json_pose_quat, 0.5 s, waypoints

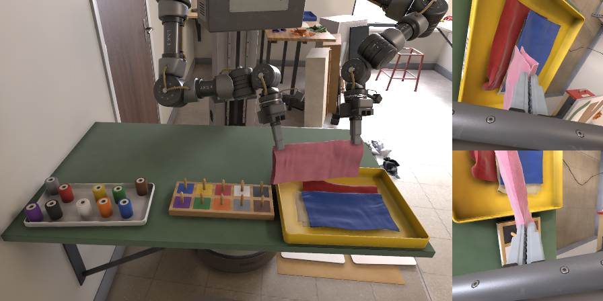R 505 -60 178, 55 5 -84, 83 -14 53, 2. L 544 177 179, 51 -14 -85, 83 -14 53, 2. Base. Camera 1178 -444 664, -79 26 -55, 30 95 1
{"right": {"position": [0.505, -0.060, 0.178], "rotation": [0.169, 0.718, 0.634, 0.231], "gripper": 0.002}, "left": {"position": [0.544, 0.177, 0.179], "rotation": [0.229, 0.739, 0.614, 0.158], "gripper": 0.002}, "base": [0.000, 0.000, 0.000]}

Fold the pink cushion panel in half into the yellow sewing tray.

{"right": {"position": [0.498, -0.059, 0.181], "rotation": [0.172, 0.717, 0.634, 0.233], "gripper": 0.001}, "left": {"position": [0.538, 0.178, 0.183], "rotation": [0.232, 0.737, 0.614, 0.161], "gripper": 0.000}, "base": [0.002, 0.000, 0.000]}
